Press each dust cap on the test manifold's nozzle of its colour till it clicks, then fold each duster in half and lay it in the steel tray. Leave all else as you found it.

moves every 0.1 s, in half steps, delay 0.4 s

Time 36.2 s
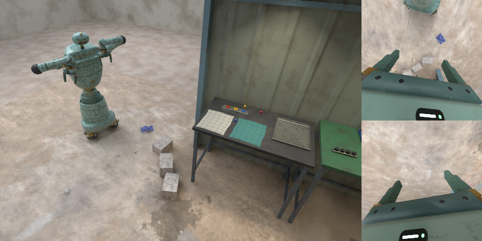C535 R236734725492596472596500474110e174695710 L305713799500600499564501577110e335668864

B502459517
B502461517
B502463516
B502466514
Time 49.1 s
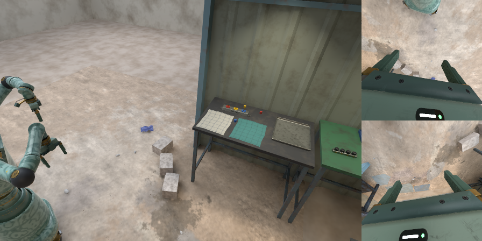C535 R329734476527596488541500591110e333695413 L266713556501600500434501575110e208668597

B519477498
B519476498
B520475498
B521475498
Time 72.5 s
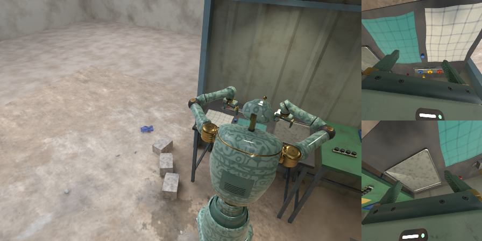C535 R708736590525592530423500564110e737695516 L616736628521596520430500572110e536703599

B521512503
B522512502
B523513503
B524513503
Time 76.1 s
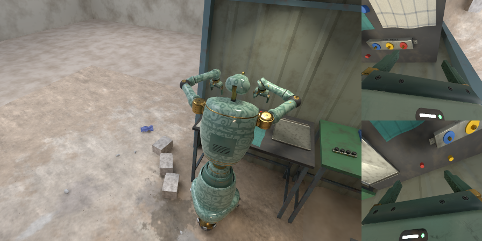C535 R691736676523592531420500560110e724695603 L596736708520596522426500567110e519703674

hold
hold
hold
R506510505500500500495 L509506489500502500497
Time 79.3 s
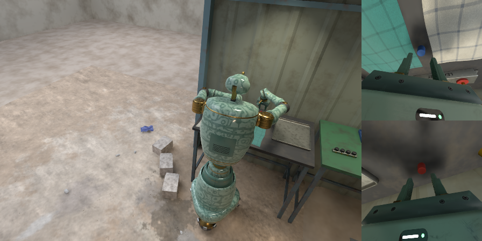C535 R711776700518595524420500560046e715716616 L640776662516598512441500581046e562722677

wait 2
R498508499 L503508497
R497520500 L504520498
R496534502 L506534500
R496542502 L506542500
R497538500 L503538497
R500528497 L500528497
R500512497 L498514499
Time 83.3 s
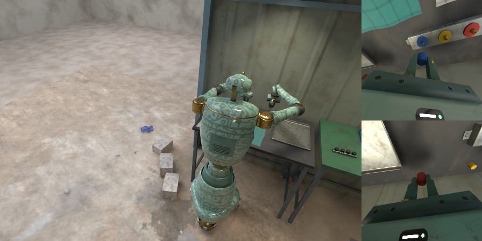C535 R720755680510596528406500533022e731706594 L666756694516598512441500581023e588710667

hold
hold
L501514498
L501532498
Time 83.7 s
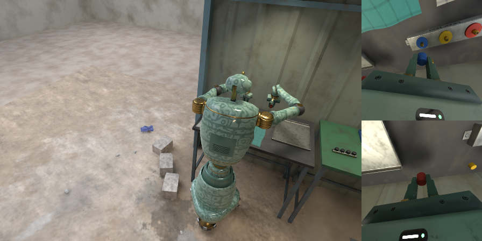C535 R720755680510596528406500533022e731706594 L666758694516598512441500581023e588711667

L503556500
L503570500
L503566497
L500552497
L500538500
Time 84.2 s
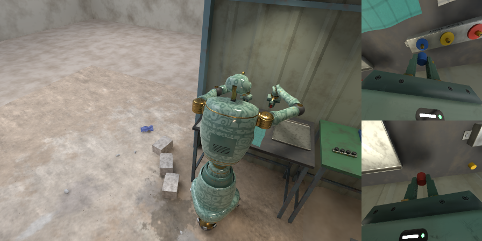C535 R720755680510596528406500533022e731706594 L666764694516598512441500581023e588715667

L500530500
L502526501
L502534501500500500500
hold
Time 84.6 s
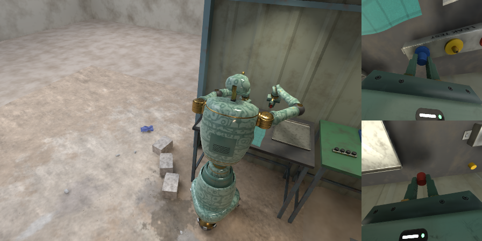C535 R720755680510596528406500533022e731706594 L667776694516598512441500581023e589721665

hold
hold
hold
L498514499
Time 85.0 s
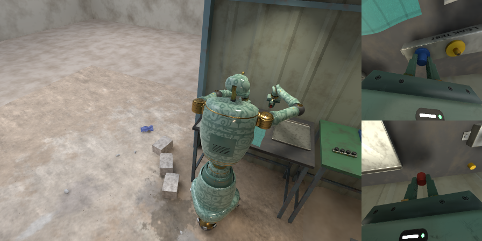C535 R720755679510596528406500533022e731706594 L667777694517598512441500581023e588722665

L497502497
L498498496
L498494496
hold
hold
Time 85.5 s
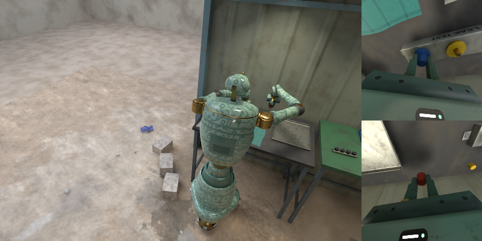C535 R720755680510596528406500533022e731706594 L667777694517598512441500581023e588722666

L498494496499500502522
hold
hold
hold
L499498502
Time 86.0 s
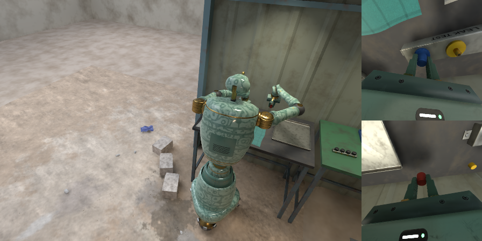C535 R721755680510596528406500533022e731706594 L667777694517598512441500581023e588722666

L500484500
R497498500 L497468497
R486498504 L485446495500504500500
R468500509 L470438492500508503500
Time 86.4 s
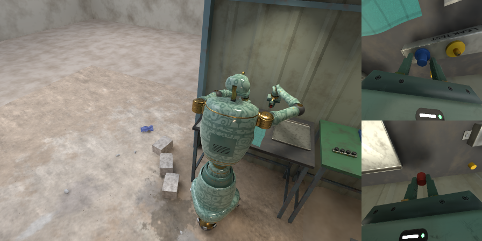C535 R720755680510596528406500533022e731706594 L667777694516598511441500581045e588722666

R440500520 L441458486499518504500
R417500529 L415490476499530507503
R402498534 L396510473499536507500
R398498536 L392516472498536509500
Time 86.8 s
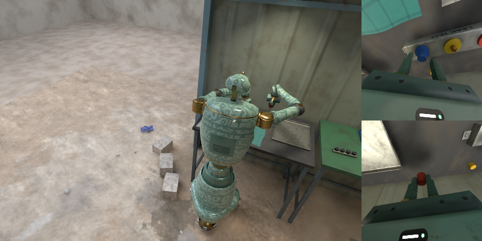C535 R719755680510596528406500534022e730706595 L665769693516598511442500582045e585717669

R398498536 L391518470498536509500
R398500536 L393516471498536509500
R398500536 L392518472498536509500
R396500534e442506558 L392518472498536509504
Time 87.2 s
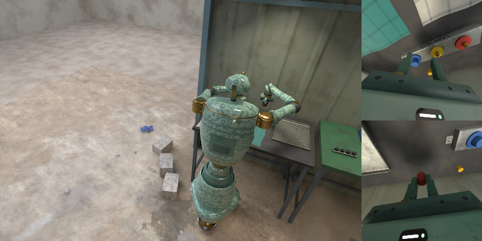C535 R702755686510596527406501534022e724705606 L648766689515599509460498592048e565719676

R396498534e435506557 L391516470496538507500
R398500536502498501500 L393516471498538509500
R398498536 L393516471498536509500
R397500533 L391518470496536510503
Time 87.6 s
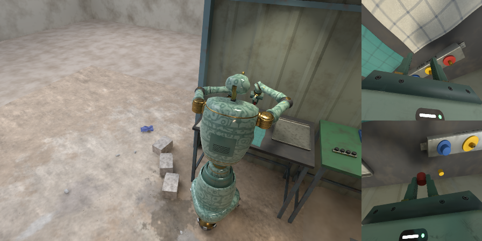C535 R681755694510596527406501534022e712705619 L626770684511599506485496599050e545722678

R399498534 L392516472498536509500
R399498534 L392516472498536509500
R402498534 L396516473498536509500
R409498532e403506527 L403514474498532509500
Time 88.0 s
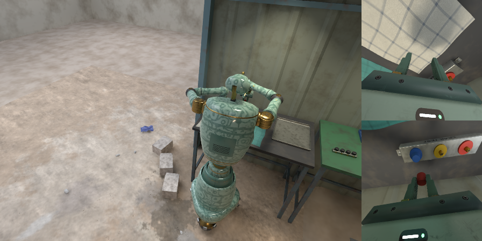C535 R659756701510596527406500533022e696705630 L604773678508600502511497599055e525724675

R431500525 L426510478498524506500
R456502515 L452506485499516504500
R481506507 L478504492
R496510502 L493502496499504502500
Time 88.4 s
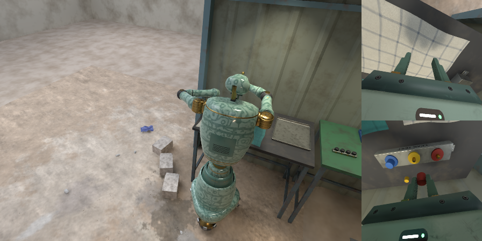C535 R639756708510596527406500533022e676705637 L583776674502600501535498593055e507724667

R500510500
R501508498 L500498500500500500500
hold
R501502498
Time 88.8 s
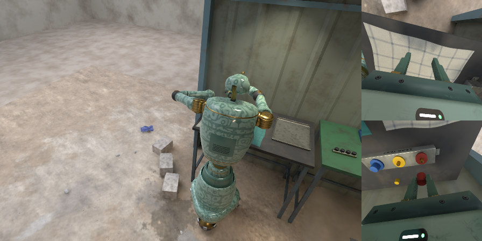C535 R630757711510596528406500533022e669706638 L574778671500600500545500590055e502724663

hold
hold
hold
R496514499
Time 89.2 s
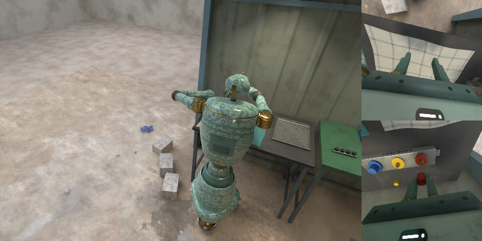C535 R630758711510596528406500533022e669707638 L574777671500600500545500589055e502724663

R493530499
R491552498
R494564498
R497562497
R498550499
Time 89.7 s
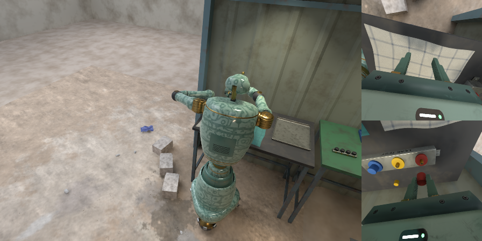C535 R630760711509596528406500533022e669708639 L574777671500600500545500589055e502724663

R500536500
R500530500
R502524501
R502532501
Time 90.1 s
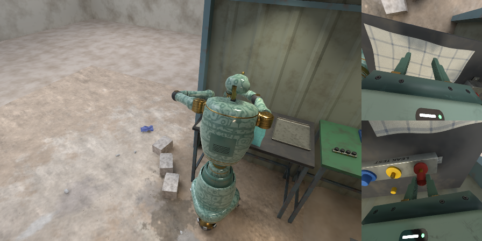C535 R629772711510596528406500533022e668715638 L574778671500600500545500589055e502724663

hold
R502530501
hold
hold
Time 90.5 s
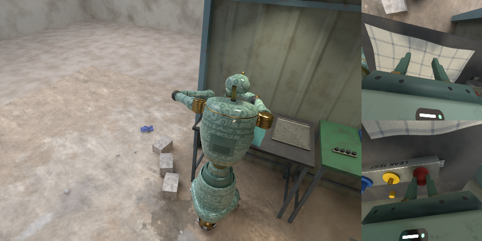C535 R629776711510595529406500533022e667717638 L574777671500600500545500589055e502724663

R501516498
R500504497
R500500497
R500496497
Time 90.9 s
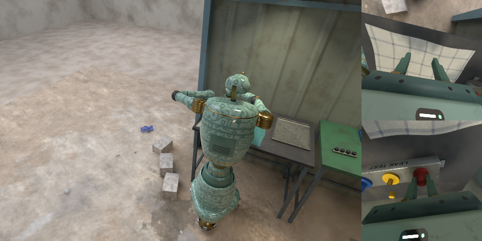C535 R629776711510595529406500533022e667717638 L574777671500600500545500589055e502724663

hold
hold
R500496497500500500522
hold
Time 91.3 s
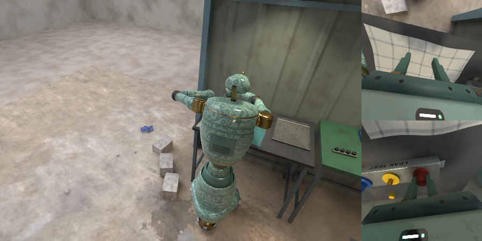C535 R629776711509595528406500533022e668717638 L574777671500600500545500589055e502724663

hold
hold
R500492500
R500476500e499494502
R513460503500504500500
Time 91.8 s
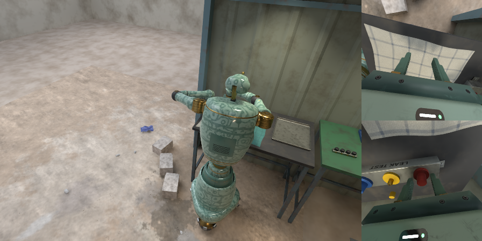C535 R629776711509595528406500533044e668716638 L574777671500600500545500589055e502724663

R537448509501508498500
R565454517503512497500
R589476522505516497500
R604494527505518497500
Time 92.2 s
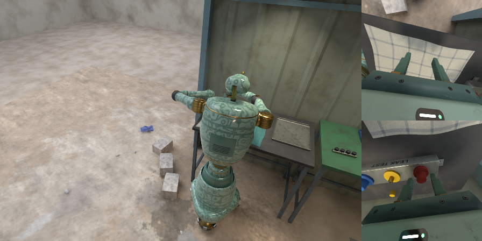C535 R630772711510595528406500534044e668715638 L574777671500600500545500589055e502724663

R608498528505518497500
R608498528505520497500
R607498526507520495500
R600510525505518497500
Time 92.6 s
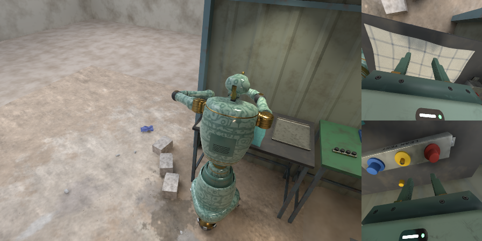C535 R647766716515594530410500543044e676711637 L574777671500600500545500589055e502724663

R587530522505516497500
R561544515504512498500
R529544506
R507532501
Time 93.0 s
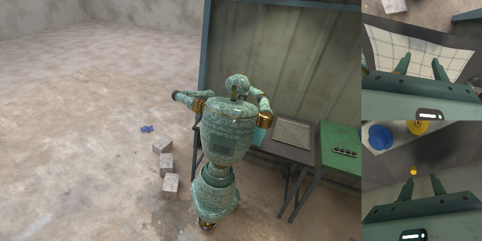C535 R668766722521593531417500555044e680711636 L574777671500600500545500589055e502724663

R498520499
R498508499
R498504499
hold
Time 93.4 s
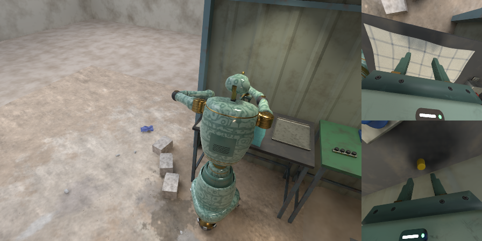C535 R677775724523592531420500560044e679716636 L574777671500600500545500589055e502724663

hold
hold
R498510499
R497522500
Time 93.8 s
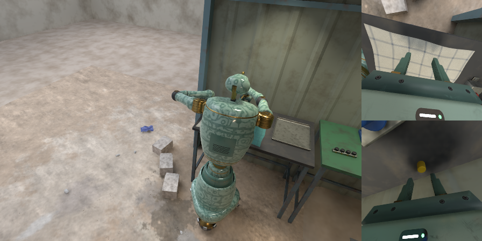C535 R677776724523592531420500560044e678717636 L574777671500600500545500589055e502724663

R496536502
R497542503
R497540500
R500528500
R500514497
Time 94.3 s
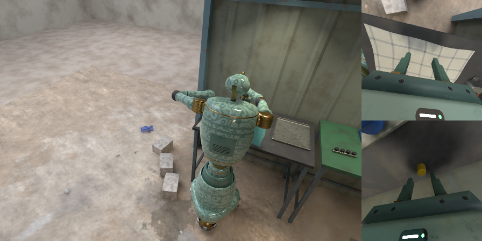C535 R676780724523592531420500560044e676720637 L574777671500600500545500589055e502724663

hold
hold
R500498500500500500460
R500498500500500500460
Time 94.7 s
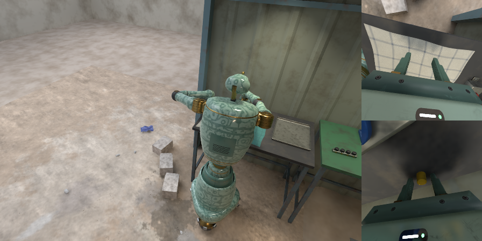C535 R676787725523592531420500560044e672723637 L574778671500600500545500589055e502724663

R500498500501500498460
R500500500501500498490
R500500500500500500490
R498500499500500500490
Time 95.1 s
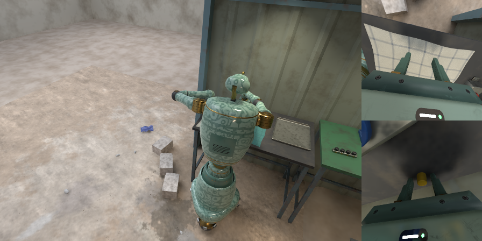C535 R676787725523592531420500560023e672723637 L574778671500600500545500589055e502724663

hold
hold
hold
hold
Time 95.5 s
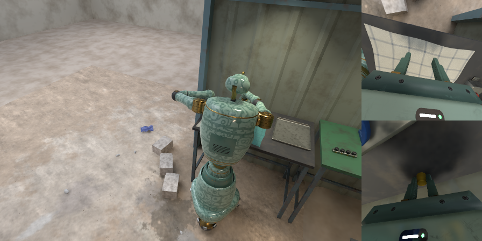C535 R676787725524592531420500560023e672723637 L574777671500600500545500589055e502724663

R500486500
R500470500
R501442498
R498422496e531464501
R489408491499502502500e531456498
R476408482499504502500
